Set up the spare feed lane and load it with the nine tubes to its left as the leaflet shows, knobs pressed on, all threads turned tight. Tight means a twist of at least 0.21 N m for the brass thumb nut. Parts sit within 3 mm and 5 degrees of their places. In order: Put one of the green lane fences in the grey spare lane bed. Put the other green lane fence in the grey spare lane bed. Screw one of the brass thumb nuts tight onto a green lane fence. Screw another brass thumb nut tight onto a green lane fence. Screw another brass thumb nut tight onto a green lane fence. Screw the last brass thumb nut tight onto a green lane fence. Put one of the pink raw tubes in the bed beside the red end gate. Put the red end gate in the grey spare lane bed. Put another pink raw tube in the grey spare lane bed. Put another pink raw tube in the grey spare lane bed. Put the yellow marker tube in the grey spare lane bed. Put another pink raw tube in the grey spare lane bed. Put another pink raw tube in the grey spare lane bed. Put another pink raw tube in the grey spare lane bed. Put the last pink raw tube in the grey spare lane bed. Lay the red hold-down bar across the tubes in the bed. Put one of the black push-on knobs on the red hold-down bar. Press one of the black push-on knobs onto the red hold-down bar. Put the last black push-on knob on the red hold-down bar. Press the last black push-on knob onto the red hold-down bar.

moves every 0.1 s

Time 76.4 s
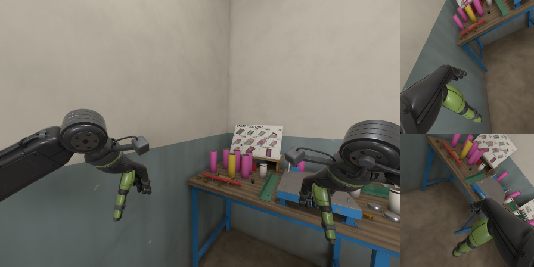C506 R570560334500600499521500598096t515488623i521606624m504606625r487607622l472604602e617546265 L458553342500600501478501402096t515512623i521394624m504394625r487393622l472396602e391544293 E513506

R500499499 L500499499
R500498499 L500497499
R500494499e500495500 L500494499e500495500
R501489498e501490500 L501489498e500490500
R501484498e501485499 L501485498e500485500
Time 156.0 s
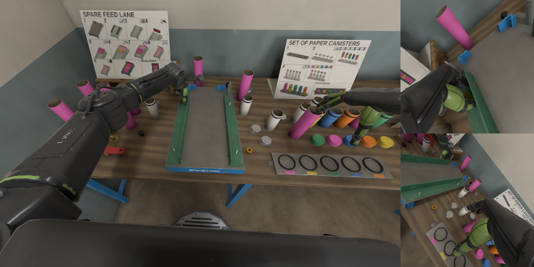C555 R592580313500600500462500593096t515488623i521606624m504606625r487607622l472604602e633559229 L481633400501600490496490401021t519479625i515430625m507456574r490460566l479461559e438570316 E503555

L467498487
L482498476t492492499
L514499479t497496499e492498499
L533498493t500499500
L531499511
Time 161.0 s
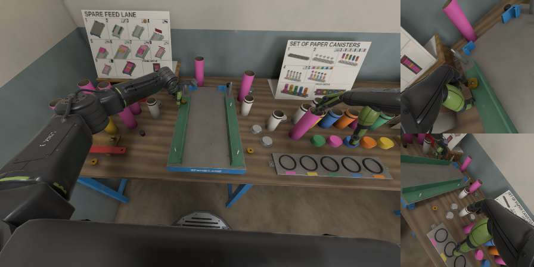C555 R593579313500600500462500592096t515488623i521606624m504606625r487607622l472604602e636559229 L476634394500600492497492400018t514476624i514429625m507456574r490460566l479461559e428570314 E503555

L534499502
L527500518t501501500
L500501521i502509499
L472500512i500502500
L465499496
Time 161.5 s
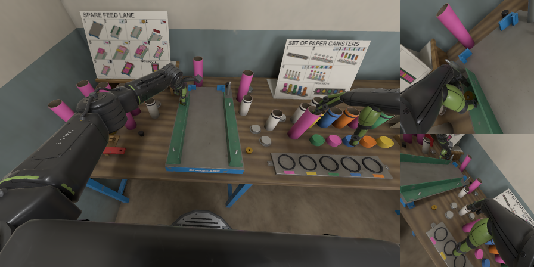C555 R592580313499600500462500593096t515488623i521606624m504606625r487607622l472604602e633559229 L477634400501600490496491401025t521483625i515431625m507456574r490460566l479461559e437571316 E503555

L473498480t493494499
L499497476t495493499e476496497
L526498485t499498500
L533498503
L527500518t501501500
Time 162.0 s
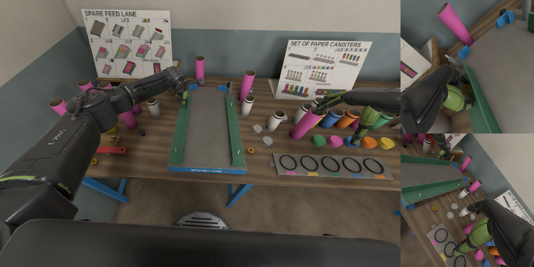C555 R593579313500600500462500593096t515488623i521606624m504606625r487607622l472604602e635559229 L483634396501600491496491400019t514476624i514427626m507456574r490460566l479461559e433570315 E503555

L500500521i502509499
L472499512i500502500
L465499496
L472498480t493495499i500499500
L499498476t495493499
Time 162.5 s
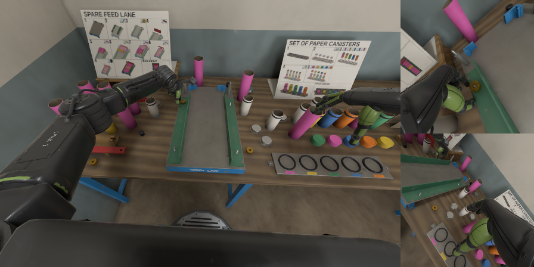C555 R592579313500600500462500592096t515488623i521606624m504606625r487607622l472604602e635558229 L474634395501600491497491400019t515477624i515430626m507456574r490460566l479461559e429571314 E503555

L527498485t499498500
L533499502
L527500518t501501500
L500500521i502509499
L472499512i500502500
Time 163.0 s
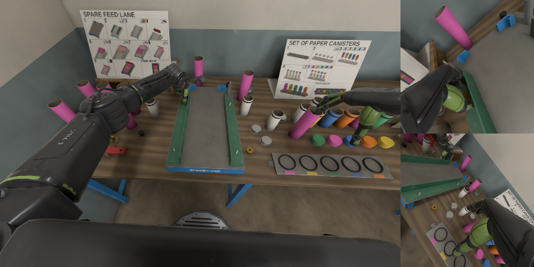C555 R592580313499600500462500593096t515488623i521606624m504606625r487607622l472604602e633559229 L481634400501600490496490401021t518479625i516431625m507456574r490460566l479461559e438571315 E503555

L465499496t499499500e472497497
L472498480t493495500
L499497477t495494500
L526499485t500498500
L533499502t501500500
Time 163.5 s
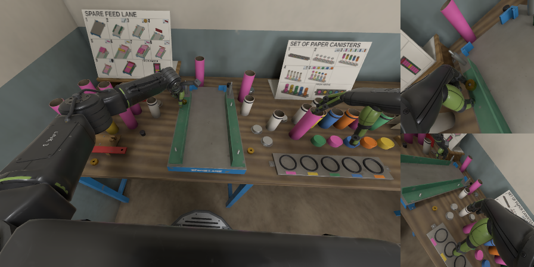C555 R593579313500600500462500592096t515488623i521606624m504606625r487607622l472604602e636559229 L478634394500600492497492400020t514476625i514425626m507456574r490460566l479461559e430570314 E503555

L526500518
L500501521i501509499
L473500512i500502500
L465499496
L472498480t493494499i500499500
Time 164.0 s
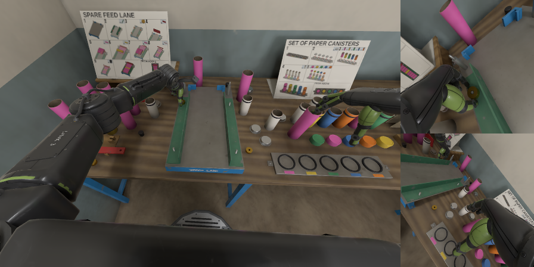C555 R592579313500600500462500593096t515488623i521606624m504606625r487607622l472604602e634559229 L474634399500600491497491400021t517479625i515431626m507456574r490460566l479461559e433571315 E503555

L498498476t494493499e475497496
L526498485t499498500
L533498502
L527499518t501501500
L501500521i502509499
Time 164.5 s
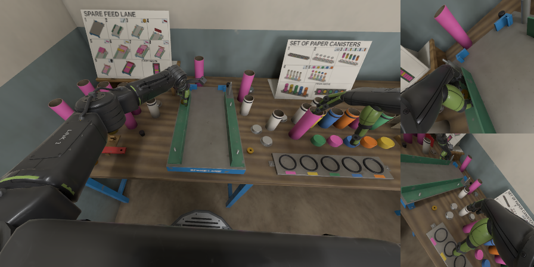C555 R593579313500600500462500593096t515488623i521606624m504606625r487607622l472604602e634559229 L484634399500600491496491401018t515476625i515429626m507456574r490460566l479461559e437570315 E503555

L472499512i500503500
L464499496i500501500
L471499480
L496498477t492494499i500499500
L526498485t499498500e508498502
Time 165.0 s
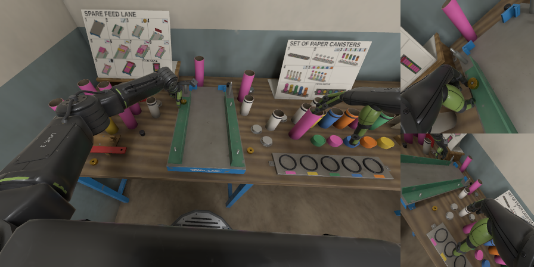C555 R592579313500600500462500592096t515488623i521606624m504606625r487607622l472604602e636558229 L476634394500600491497491400019t514476624i514429626m507456574r490460566l479461559e428571313 E503555

L534498502
L528499519t501500500
L501501521i501509499
L473500512i500503500
L466498499i500501500
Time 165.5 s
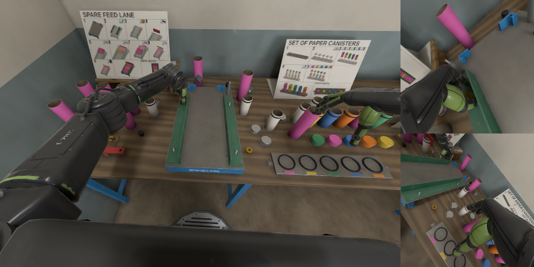C555 R592580313499600500462500593096t515488623i521606624m504606625r487607622l472604602e633559229 L479634400501600490496490401021t522480625i515431625m507456574r490460566l479461559e437571315 E503555

L474497490t492496499i500499500
L491495490t491492499
L508492494t498497500
L512489498t501500500
L511490499t501501500
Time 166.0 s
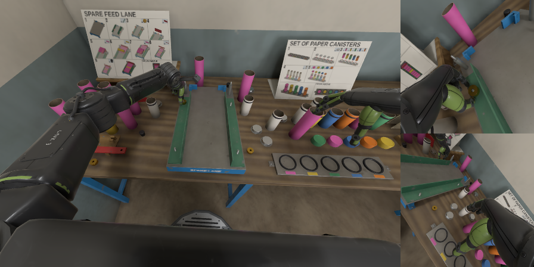C555 R593579313500600500462500593096t515488623i521606624m504606625r487607622l472604602e635559229 L478631397501600491496491400017t515476624i515430626m507456574r490460566l479461559e432570315 E503555

L505493499
hold
hold
hold
hold
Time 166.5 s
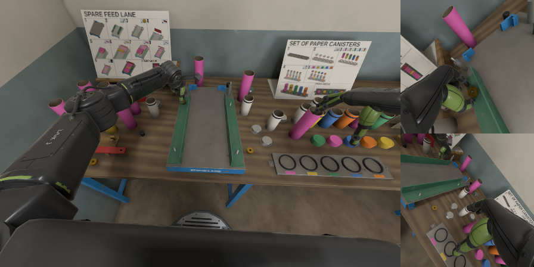C555 R592579313500600500462500593096t515488623i521606624m504606625r487607622l472604602e635559229 L479630397501600491496491400018t515476624i515430626m507456574r490460566l479461559e432569315 E503555

Lt500501500i500498500
Lt500509502i501489502m499499510
Lt500521502i501478502m498487534
Lt500529499i505472499m498461546
Lt501526497i504478497m499442536
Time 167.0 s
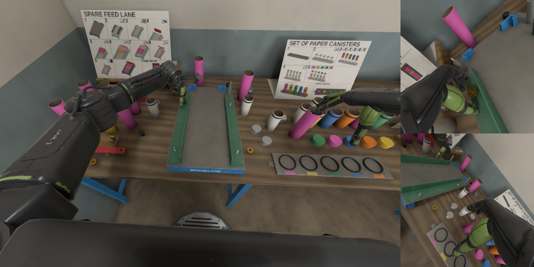C555 R592579313500600500462500593096t515488623i521606624m504606625r487607622l472604602e634559229 L479630397501600491496491400070t515501626i518403627m504431619r490460566l479461559e432569315 E503555

Li507487497m502457515
Lm502475501
hold
hold
L499499499500499500500t500488501i500507501m500508500
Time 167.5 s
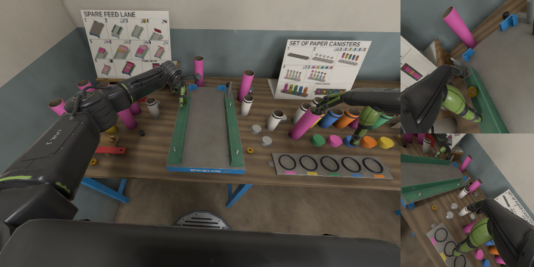C555 R592579313500600500462500593096t515488623i521606624m504606625r487607622l472604602e634559229 L479630397501600491496491400096t515512623i524394624m506394625r490460566l479461559e432569315 E503555

L499499499500497500500t500483501i500512501m500513500
L499500498500495500500t499485500i500513500m500513500
L499501498500494501500t499487500i500511500m500512500
L499501498500492501500t500485500i500512500m500512500e507497502
L499501499500491501500t500486500i500512500m500512500
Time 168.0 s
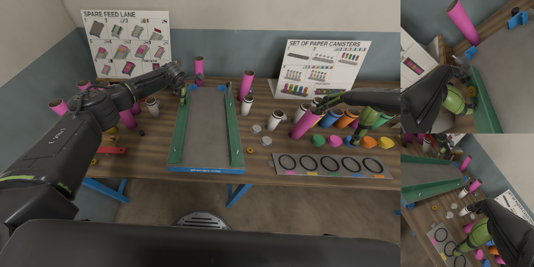C555 R592579313500600500462500593096t515488623i521606624m504606625r487607622l472604602e634559229 L479631397501600491508491401054t515486624i524416625m506416625r490460566l479461559e434569315 E503555

L499501499500491501500t500489500i500512500m500512500
L499502498500491501500t500498500i500510500m500510500
L498501498500491501500t500499500i500505500m500505500
L498501498500491501500t500502500i500501500m501500500
L499501498501492501500t500495500i500502500m500501500r500500499l500500499
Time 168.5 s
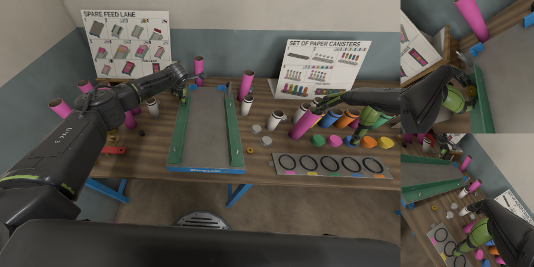C555 R592579313500600500462500593096t515488623i521606624m504606625r487607622l472604602e634559229 L479632397500600491525491404038t515480624i524427625m507427625r490460566l479461559e438569316 E503555

L499502498501491501500t500498500m500502500r500500501l500500501
L499501499500491500500t500497500i500503500r499500500l500501500
L499501499500492501500t500501500i500501500r500500501l500500501
L499501498500493501500
L499501498500494500500i500499500
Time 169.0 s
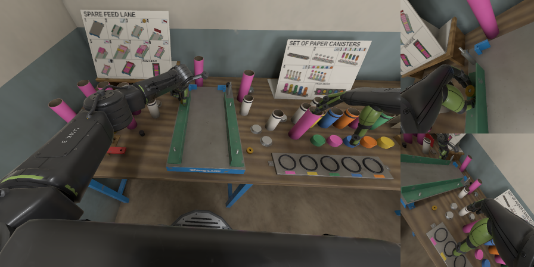C555 R592579313500600500462500593096t515488623i521606624m504606625r487607622l472604602e634559229 L478633397500600491539492409034t515478624i524430625m506429625r490460566l479461560e442569316 E503555

L499500499500495500500
L499499499500496501500
Lt500499500
hold
hold
Lt500495500i500505500m500505500
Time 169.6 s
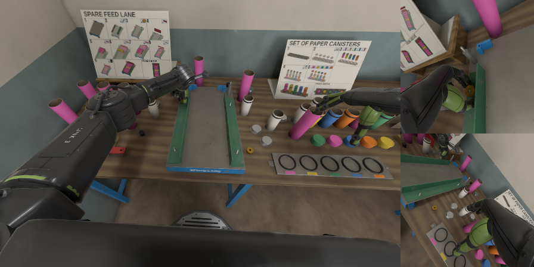C555 R592579313500600500462500593096t515488623i521606624m504606625r487607622l472604602e634559229 L478634397500600491544492410033t515477624i524429625m506429625r490460566l479461560e445570316 E503555

hold
Lt500496500i500505500m500505500
Lt500501500i500506500m500505500
Li500501500m500505500
Lm500505500
Lt501492499i499506499m500502499r500500499l500500499
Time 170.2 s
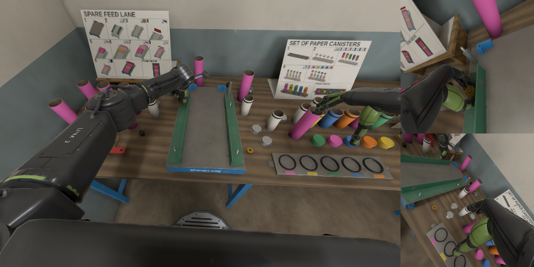C555 R592579313500600500462500593096t515488623i521606624m504606625r487607622l472604602e634559229 L478633397500600491544492410025t515475624i524434626m506437626r490460566l479461560e445569316 E503555

Lt502481495i498512497m500507496r500500497l500500497
Lt502477493i498514496m499509495l501500497
L499499498t502475492i498515495m499511495r500500497
Lr500500497l501499497
Li498516495m500509496r500500497
